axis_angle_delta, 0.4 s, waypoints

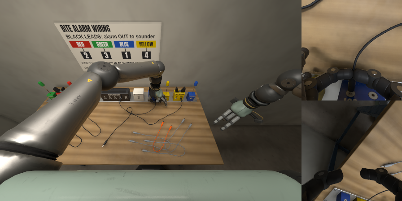R 425 -449 128, 9 15 -98, -64 77 6, 25, tips 0 -22 129, 23 102 129, 0 20 131, -23 103 129. L 595 -44 41, -5 -5 -100, 0 100 -5, 0, tips 0 11 129, 23 -77 146, 0 -5 131, -23 -78 145. Base. Head 0 52. Camera 129 -3 662, 62 0 -79, 0 -100 0

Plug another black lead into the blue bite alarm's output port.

right position: 0.0 0.0 0.0; thumb: 0.0 0.0 0.0; index: 0.0 0.0 0.0; middle: 0.0 0.0 0.0; ring: 0.0 0.0 0.0
left position: 1.7 0.3 0.5; rotation: 0.04 -0.99 -0.16 4.1; thumb: 0.0 -1.4 -1.0; index: 0.0 -0.1 -0.1; middle: 0.0 2.2 -1.7; ring: 0.0 0.0 0.0
base: 0.0 0.0 0.0
head: -0.2 0.1
